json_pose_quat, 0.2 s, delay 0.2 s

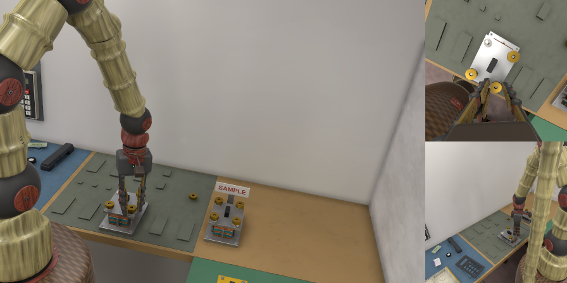R 411 -13 83, 0 0 -100, 79 -61 0, 32. Base. Camera -430 -691 883, 78 41 -47, 52 -85 12
{"arm": {"position": [0.411, -0.013, 0.083], "rotation": [0.001, 0.898, 0.441, -0.002], "gripper": 0.032}, "base": [0.000, 0.000, 0.000]}

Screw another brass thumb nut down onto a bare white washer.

{"arm": {"position": [0.411, -0.013, 0.082], "rotation": [0.001, 0.611, 0.792, -0.004]}}
